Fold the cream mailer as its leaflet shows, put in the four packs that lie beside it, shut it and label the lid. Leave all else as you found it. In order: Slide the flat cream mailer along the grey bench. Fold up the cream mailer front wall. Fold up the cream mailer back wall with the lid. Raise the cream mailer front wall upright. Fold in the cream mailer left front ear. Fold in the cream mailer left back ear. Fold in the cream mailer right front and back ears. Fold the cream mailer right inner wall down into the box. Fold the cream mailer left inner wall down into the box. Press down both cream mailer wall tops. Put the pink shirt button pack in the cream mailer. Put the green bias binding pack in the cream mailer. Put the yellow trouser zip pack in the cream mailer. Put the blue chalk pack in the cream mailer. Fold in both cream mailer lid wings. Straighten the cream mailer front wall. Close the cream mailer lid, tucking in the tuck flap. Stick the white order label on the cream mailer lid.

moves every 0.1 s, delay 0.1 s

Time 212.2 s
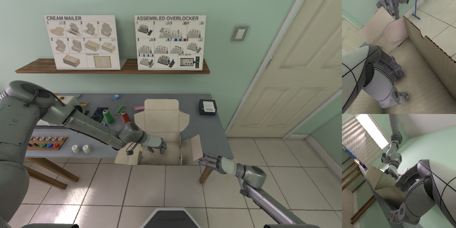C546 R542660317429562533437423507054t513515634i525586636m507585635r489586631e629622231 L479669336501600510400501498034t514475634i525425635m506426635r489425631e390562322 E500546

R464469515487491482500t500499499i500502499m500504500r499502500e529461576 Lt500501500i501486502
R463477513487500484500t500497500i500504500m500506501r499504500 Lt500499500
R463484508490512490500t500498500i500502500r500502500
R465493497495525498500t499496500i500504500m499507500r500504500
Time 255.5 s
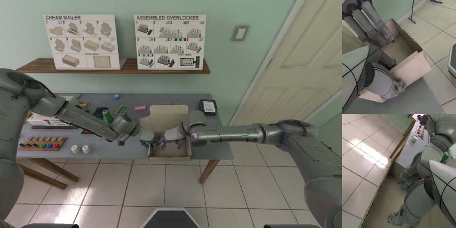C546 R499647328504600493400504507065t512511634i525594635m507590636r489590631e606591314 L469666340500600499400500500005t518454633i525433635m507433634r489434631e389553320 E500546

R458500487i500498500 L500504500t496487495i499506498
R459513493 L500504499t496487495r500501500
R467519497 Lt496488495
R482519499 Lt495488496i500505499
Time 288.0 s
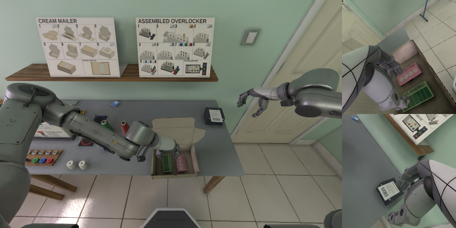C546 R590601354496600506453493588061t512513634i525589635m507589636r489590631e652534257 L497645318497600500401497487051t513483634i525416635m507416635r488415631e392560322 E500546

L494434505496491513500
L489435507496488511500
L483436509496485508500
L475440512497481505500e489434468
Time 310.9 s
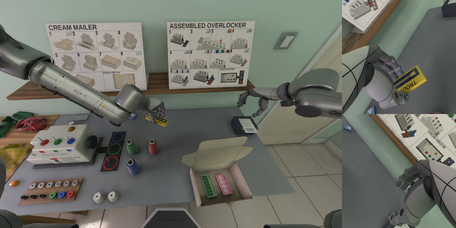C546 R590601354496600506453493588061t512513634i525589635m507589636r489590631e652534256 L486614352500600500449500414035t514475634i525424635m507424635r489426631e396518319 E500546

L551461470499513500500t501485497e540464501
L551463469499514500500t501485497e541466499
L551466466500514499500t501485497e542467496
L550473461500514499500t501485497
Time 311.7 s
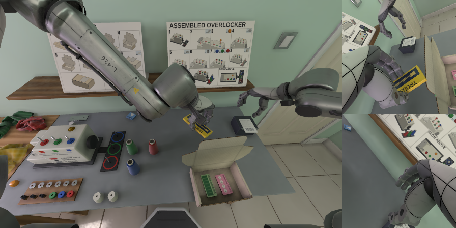C546 R590601354496600506453493588061t512513634i525589635m507589636r489590631e652534257 L531590318499600501417500444035t514475634i525424635m507424635r489426631e437491317 E500546

L543496448499515499500t501485497e547497498
L537505446499515499500t501485497e546507502
L531515446500514499500t501485497e545517506
L523527452500513499500t501485497e541531513
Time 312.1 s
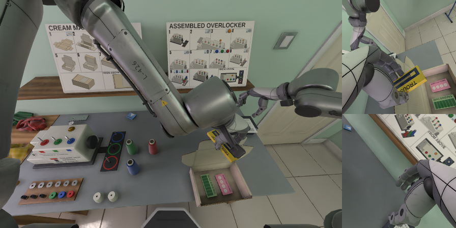C546 R590601354496600506453493588061t512513634i525589635m507589636r489590631e651535257 L546591299499600500408499460035t514475634i525424635m507424635r489426631e451490316 E500546

L515537462499512499500t501485497e534543519
L504550478499510499500t501485497e523557525
L496560491500508499500t501485497e512568529
L492566499500506499500t501485497e505575527
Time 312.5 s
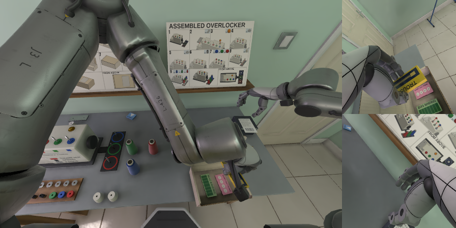C546 R590601354496600506453493588061t512513634i525589635m507589636r489590631e651535257 L551612286499600501403499477035t514475634i525424635m507424635r489426631e467513326 E500546

L491566502499504499500t501485497e500574521
L491566504t501485497e497571515
L492561505t501485497
L494538503t501485497
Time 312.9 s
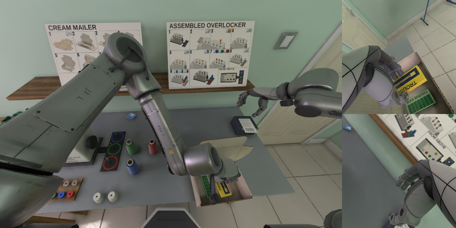C546 R590601354496600506453493588061t512513634i525589635m507589636r489590631e652535257 L549637287500600500402500480035t514475634i525424635m507424635r489426631e467536332 E500546

L497513501t501485497
Lt501485496
L499499499t501485496
L499502499t501485496
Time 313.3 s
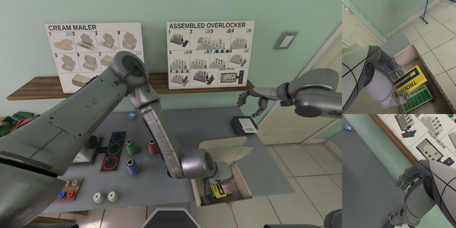C546 R590601354496600506453493588061t512513634i525589635m507589636r489590631e652535257 L548643288500600500402500480035t514475634i525424635m507424635r489426631e466546333 E500546

L499519500t501485497
L499538501t501485497e501536499
L498548501t501485497e501544497
L498546501t501485497e497545496
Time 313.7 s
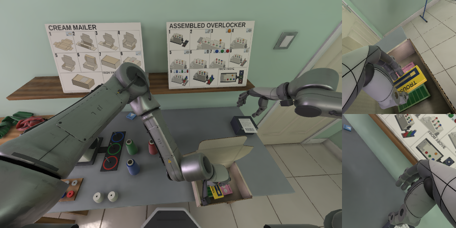C546 R590601354496600506453493588061t512513634i525589635m507589636r489590631e652534257 L548654289500600500402500480035t514475634i525424635m507424635r489426631e466554333 E500546

L498534500t501485497e494537496
L498520499t501485497e493526497
L499508499t501485497e496514498
Lt501485497
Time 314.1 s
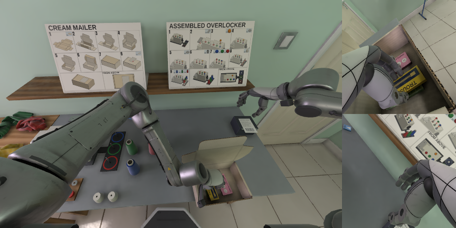C546 R590601354496600506453493588061t512513634i525589635m507589636r489590631e652534257 L547667289500600500402500480035t514475634i525424635m507424635r489426631e464569332 E500546

Lt501485497
Lt501485497
Lt501489498i499507499m500503499
Lt500496500i500502500m500501500r500501500
Lt500501500i500499500m500499500r500499500
hold
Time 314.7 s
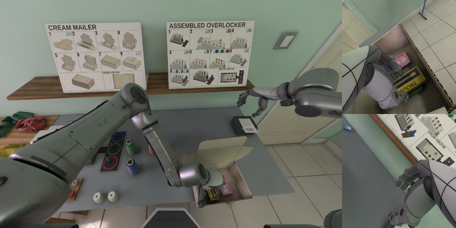C546 R590601354496600506453493588061t512513634i525589635m507589636r489590631e652534257 L548667289500600500402500480036t514476634i525424635m507424635r489426631e464570332 E500546

Li500499500m500499500r500498500
Lt500500499i500499500m500499500r500498500
Lt500502500i500497500m500497500r500496500
Lt499504500i500497500m500496500r500496500
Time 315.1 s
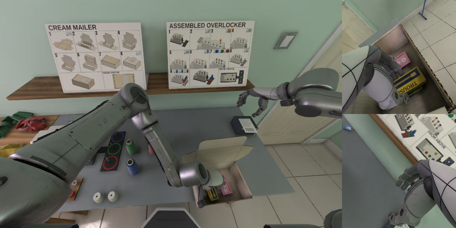C546 R590601354496600506453493588061t512513634i525589635m507589636r489590631e651534257 L548667289500600500402500480039t514478634i525422635m507422635r489424631e463570332 E500546

Lt500503500m500497500
Li500498500r500497500
L499497500r500497500
L500485500
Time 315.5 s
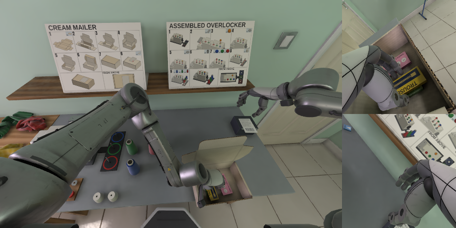C546 R590601354496600506453493588061t512513634i525589635m507589636r489590631e651534257 L548667289500600500402500480045t513481634i525419635m507418635r489420631e463570332 E500546

L501469499
L502450498e508453504
L503437497e508438504
L504431497e506429500
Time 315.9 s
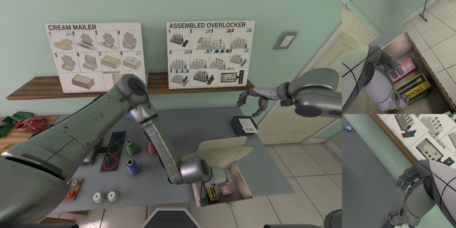C546 R590601354496600506453493588061t512513634i525589635m507589636r489590631e652534257 L548655289500600500402500480046t514481634i525418635m507418635r489418631e464560333 E500546

L503430498
L502430500
L502430501500498500500e495425485
L502432505500495500500
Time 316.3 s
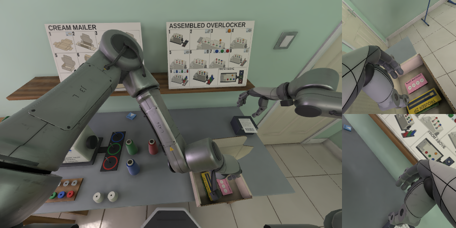C546 R590601354496600506453493588061t512513634i525589635m507589636r489590631e651534257 L550622289500600500402500480046t514481634i525418635m507418635r489418631e464523330 E500546

L501436511500492500500
L493447522500489500500
L483459533500486500500t500502500i500498500m500498500r500498500e471455481
L472472543500484500500t499505500i499494500m500494500r500494500e464469486
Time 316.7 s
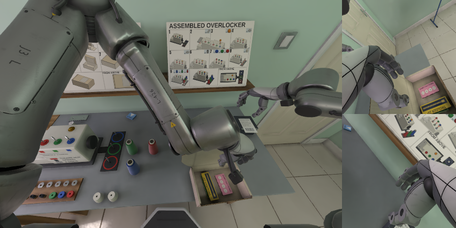C546 R590601354496600506453493588061t512513634i525589635m507589636r489590631e651534257 L549600294500600500405500469046t514481634i525418635m507418635r489418631e458503324 E500546

L465483549500483500500t499506500i499493500m500493500r500493500
L458495550501484501500i500495500
L453504548501486501500
L450511546501487501500
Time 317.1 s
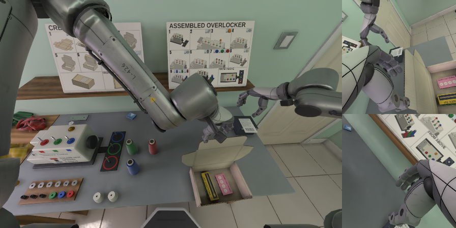C546 R590601354496600506453493588061t512513634i525589635m507589636r489590631e652535257 L536592314501600500414500448058t513486634i525412635m507412635r489411631e440495320 E500546

L449514544500487500500e453515502
L448518542501488500500e455518501
L448522540502488500500
L449528536502488499500
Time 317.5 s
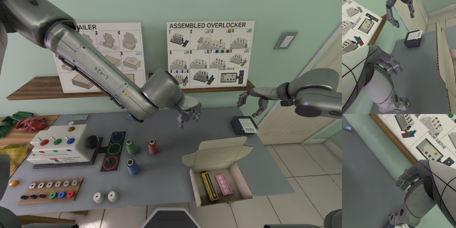C546 R590601354496600506453493588061t512513634i525589635m507589636r489590631e652534257 L515598333501600500426501433059t513487634i525411635m507411635r489410631e419502321 E500546

L450532533503489498500
L449535532503489498500e457542497
L449536531503489498500e461541494
L450538530504489498500e463542492
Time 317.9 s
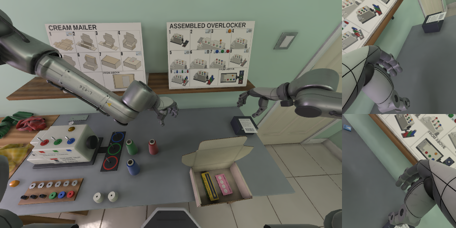C546 R590601354496600506453493588061t512513634i525589635m507589636r489590631e652534256 L492613350503600504439505421059t513487634i525411635m507411635r489410631e396521319 E500546

L451539530504490498500
L452540530504491498500
L452540530504492498500
L453541530504492498500e477541487
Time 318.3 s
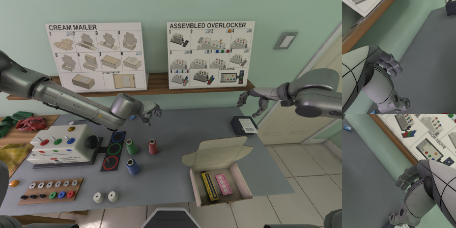C546 R590601354496600506453493588061t512513634i525589635m507589636r489590631e652534256 L472630363505599510451511414059t513487634i525411635m507411635r489410631e382539314 E500546

L454541530504492498500e481537488
L455540531504493498500
L457538532503494498500
L460535534503496498500
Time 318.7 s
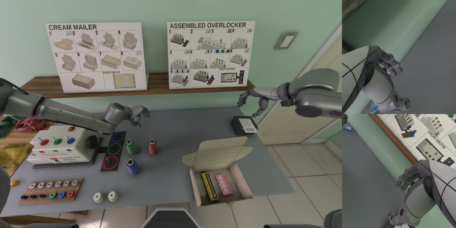C546 R590601354496600506453493588061t512513634i525589635m507589636r489590631e652534256 L455645375506599514459515410059t513487634i525411635m507411635r489410631e376550310 E500546

L463532535t500501500i500499500m500499500
L465529535502500499500t500502500r500499500
L466525535
L467520532502502499500
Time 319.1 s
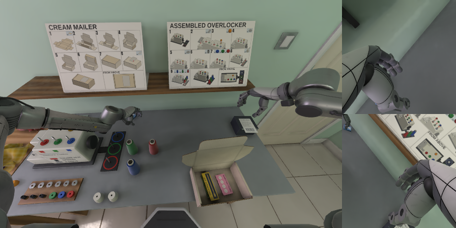C546 R590601354496600506453493588061t512513634i525589635m507589636r489590631e652534256 L437661391507598516462518409061t512488634i525411635m507410635r489410631e374568306 E500546

L469515528502503500500
L480509517501502500500
hold
hold
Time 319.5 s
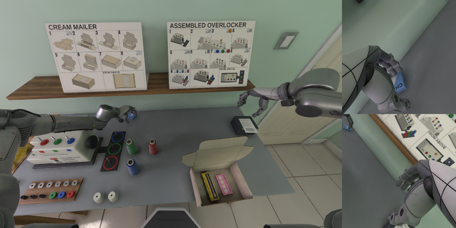C546 R590601354496600506453493588061t512513634i525589635m507589636r489590631e652534256 L427667400507598517460518410062t512488634i525410635m507410635r489410631e376576305 E500546

hold
hold
hold
hold
L501498500
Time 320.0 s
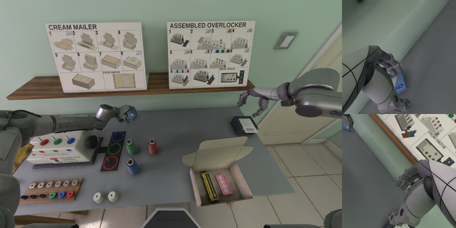C546 R590601354496600506453493588061t512513634i525589635m507589636r489590631e652534256 L427666401508598517460519410062t512488634i525410635m507410635r489410631e375576305 E500546

hold
hold
hold
L498501511498501500500
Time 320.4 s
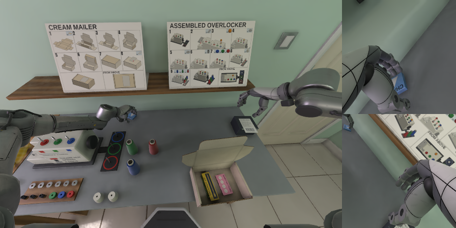C546 R590601354496600506453493588061t512513634i525589635m507589636r489590631e652534256 L427666401508598517460519410062t512488634i525410635m507410635r489410631e376576305 E500546

L498504520496503501500t500499500
L500505518495503503500
L501505508494501504500
L501504503493500504500
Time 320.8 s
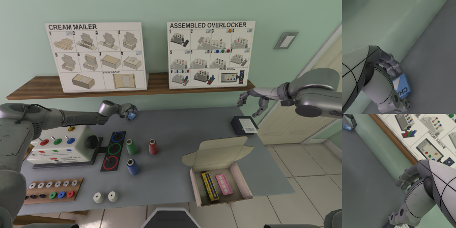C546 R590601354496600506453493588061t512513634i525589635m507589636r489590631e652534256 L427669407505599510457511411061t512488634i525410635m507410635r489410631e384573313 E500546

L501503502493499504500
hold
L500500500498500501500
hold
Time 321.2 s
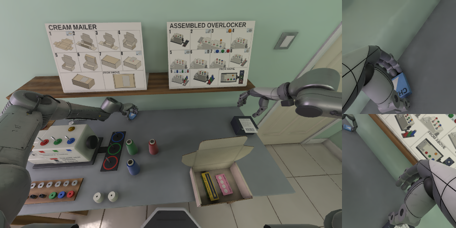C546 R590601354496600506453493588061t512513634i525589635m507589636r489590631e652534256 L427670408502600503457504410061t512487634i525410635m507410635r489410631e389569318 E500546

Lt500498500i500502500m500502500r500502501
Lt501494500i500505500m500505500r500505501
Lt501491501i500509500m500509500r500509500
Lt502489501i500510500m500510500r500510500
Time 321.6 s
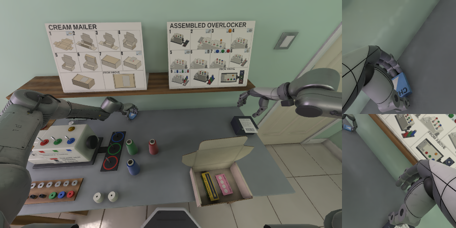C546 R590601354496600506453493588061t512513634i525589635m507589636r489590631e652534256 L427670408502600503457503410054t513484634i525414635m507413635r489413632e389569319 E500546

Lt502490500i500511500m500511500r500511500
Lt500497499i499501499m500500499r500501500
Lt501490498i499502499m500500499r500502499
Lt501482497i499504499m500500499r500502499
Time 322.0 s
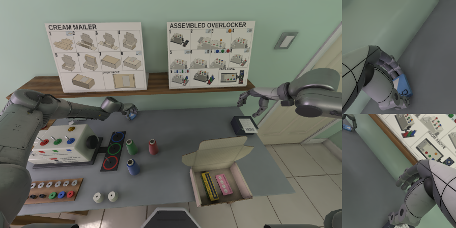C546 R590601354496600506453493588061t512513634i525589635m507589636r489590631e652534256 L427670408502600503457503410049t513484634i525419635m507418636r489419632e389568319 E500546

Lt501483497i500506499m500503499r500502500
Lt501482497i500509499m500506499
Lt501483498
Lt501483498r500503499
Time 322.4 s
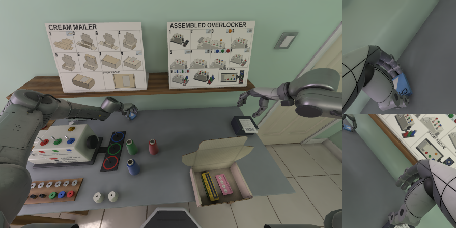C546 R590601354496600506453493588061t512513634i525589635m507589636r489590631e652534256 L427670408502600503457503410047t513481634i525418635m507417635r489418632e389568319 E500546

Lt501483497
L500499497501500500500t501483497
L502495490505500498500t501483497r500502500
L506489482509500495500t501483497
L513482473510500495500t501483497
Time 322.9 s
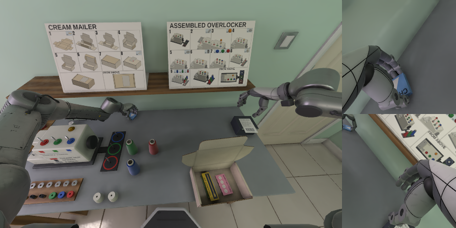C546 R590601354496600506453493588061t512513634i525589635m507589636r489590631e652534256 L428669405503600507457508410047t513481634i525418635m507417636r489418631e383570313 E500546

L522478466508501496500t501483497
L530474461504502498500t501483497e482484487
L535472459502504499500t501483497e490472496
L537468458500505499500t501483497e496464502
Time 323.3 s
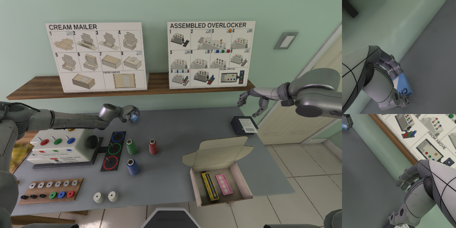C546 R590601354496600506453493588061t512513634i525589635m507589636r489590631e653534256 L437661394507598516456518412047t513481634i525418635m507417636r489418632e375568307 E500546

L538465458498506500500t501483497
L539460460497509501500t501483497
L540458464497511502500t501483497
L541456467496513502500t501483497
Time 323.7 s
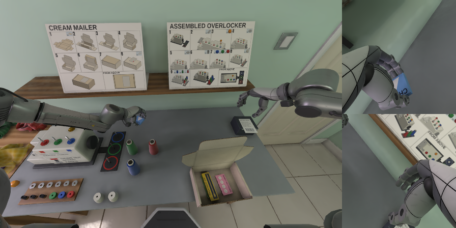C546 R590601354496600506453493588061t512513634i525589635m507589636r489590631e652534256 L454645375508599515447517417047t513481634i525418635m507417636r489418632e375548309 E500546

L542456469495513502500t501483497e525446515
L542455470496513503500t501483497e530443514
L541454472496514503500t501483497e533443511
L540452478497516503500t501483497
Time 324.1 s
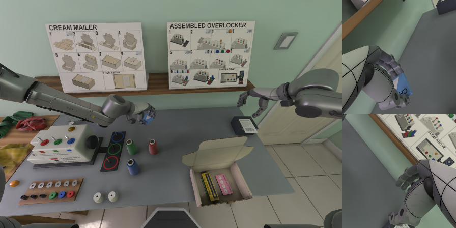C546 R590601354496600506453493588061t512513634i525589635m507589636r489590631e652534256 L470630364507599509434512426047t513481634i525418635m507417636r489418632e383532313 E500546

L539450485497518502500t501483497
L539449490498519502500t501483497
L539448492498520502500t501483497
L538448493498520503500t501483497
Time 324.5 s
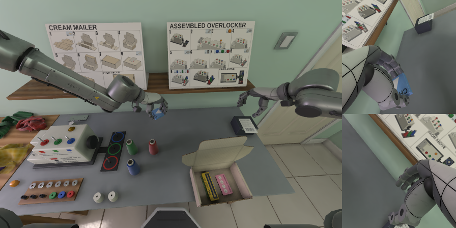C546 R590601354496600506453493588061t512513634i525589635m507589636r489590631e652534256 L486610357506600504418507444047t513481634i525418635m507417636r489418632e396509315 E500546

L535451494499518502500t501483497
L522469496499511501500t501483497
L507488498t501483497
L499498499500501500500t501483497
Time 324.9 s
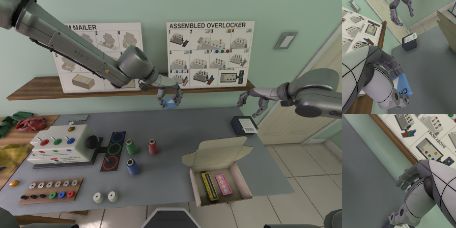C546 R590601354496600506453493588061t512513634i525589635m507589636r489590631e651534257 L499592355503600502406504465047t513481634i525418635m507417636r489418632e412491312 E500546

Lt501483497
Lt501483497
Lt501483497 B496496501
Lt501483497i499509499 B490490501
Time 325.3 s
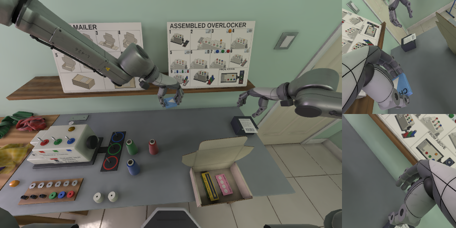C546 R590601354496600506453493588061t512513634i525589635m507589636r489590631e652534256 L500592355503600501406503466047t513481634i525418635m507417636r489418632e414491311 E500546

L500499497t501483497 B482482503
Lt501483497 B475475504
Lt501483497 B468467505
Lt501483497 B462462505
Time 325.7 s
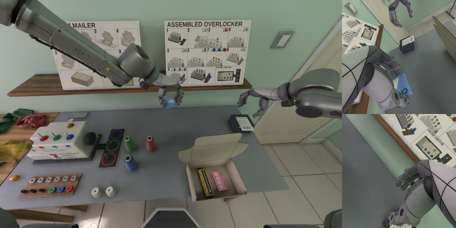C546 R591601353497600506453493588061t512513634i525589635m507589636r489590631e653534255 L500592354503600501406504466047t513481634i525418636m507417636r489418632e414490310 E500546

Lt501483497 B457457506
Lt501483497 B454454506
Lt501483497 B452451507
Lt501483497 B451450507
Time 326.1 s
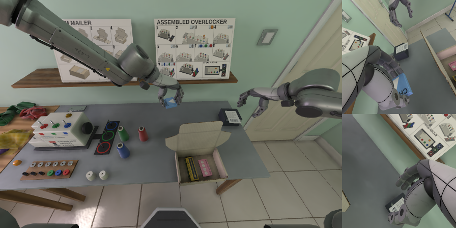C546 R590601354496600506453493588061t512513634i525589635m507589636r489590631e655534254 L500592355503600501406503466047t513481634i525418636m507417636r489418632e416491308 E500546

Lt501483497 B450450507
Lt501483497 B452452507
Lt500483497m499506499 B455454506
Lt500483497 B458458506
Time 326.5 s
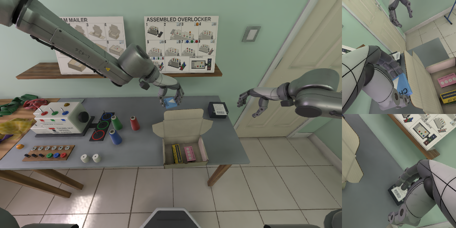C546 R590601354496600506453493588061t512513634i525589635m507589636r489590631e654534255 L500592355503600502406503466047t513481634i525418636m507417636r489418632e415491309 E500546

Lt500483497r501503499 B463463505
Lt500483497 B469469504
Lt500483497 B476476503
Lt500483497r500501500 B483483503
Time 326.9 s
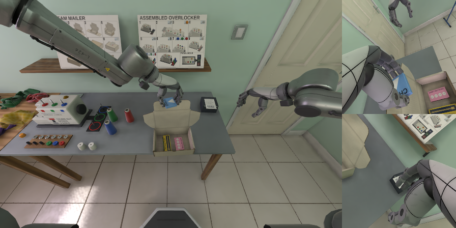C546 R590601355496600506453493588061t512513634i525589635m507589636r489590631e652535257 L499592356503600502406503466047t513481634i525418636m506418636r489419631e413491311 E500546

Lt500483497m500506498 B491491502
Lt500483497
Lt500483497
Lt500483497
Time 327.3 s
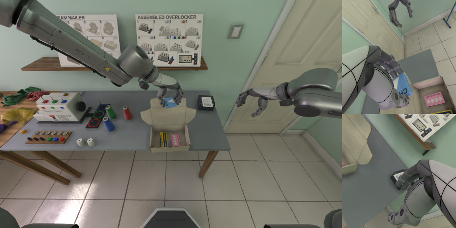C546 R589601355496600506453493588061t512513634i525589635m507589636r489590631e651535258 L499592356503600502406503466047t513481634i525418636m507418636r489419631e412491312 E500546

Lt500483497
Lt500483497
Lt500483497
Lt500483497
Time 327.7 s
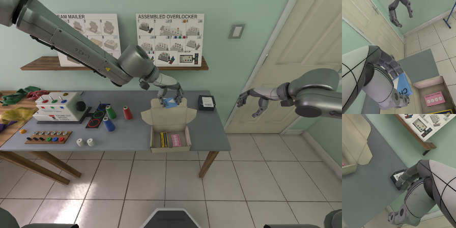C546 R590601354496600506453493588061t512513634i525589635m507589636r489590631e652534256 L500592355503600501406503466047t513481634i525418636m507418636r489419631e413491311 E500546

Lt500483497
Lt500483497
Lt500483497
L500503498t500483497
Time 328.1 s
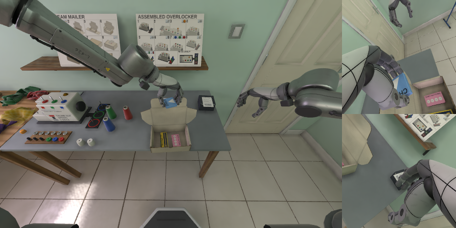C546 R590601354496600506453493588061t512513634i525589635m507589636r489590631e652534256 L500592355503600501406503466047t513481634i525418636m507418636r489419631e413491311 E500546

L503524496500503500500t500483497
L506547495500507500500t500483497
L507561495500508500500t500483497
L508562495500508499500t500483497
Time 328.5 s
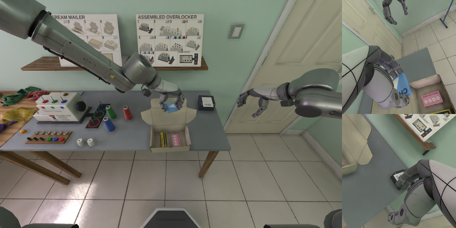C546 R590601354496600506453493588061t512513634i525589635m507589636r489590631e652534257 L501602355503600501405503470047t513481634i525418636m507418636r489419631e413499318 E500546

L508561494500508499500t500483497
L508560493501508499500t500483497
L507559494501507499500t500483497
L505557496501505499500t500483497
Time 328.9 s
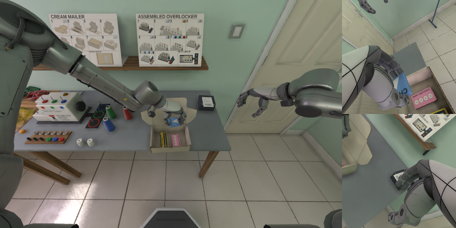C546 R590601354496600506453493588061t512513634i525589635m507589636r489590631e652534256 L506631352503600501402503483047t513481634i525418636m507418636r489419631e414529330 E500546

L504554498500503500500t500483497
L502552499t500483497r499501500
L502550499t500483497
L501547499501500499500t500483497
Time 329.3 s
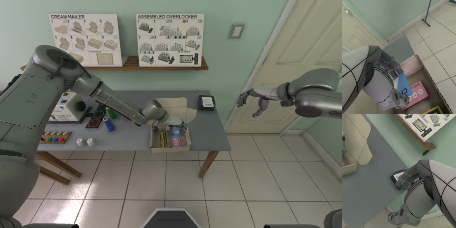C546 R590601354496600506453493588061t512513634i525589635m507589636r489590631e652534256 L507651351503600500401503487047t513481634i525418636m507418636r489419631e416545333 E500546

L500535499t500483497
L499520500t500483497
L499508500t500483497
Lt500483497
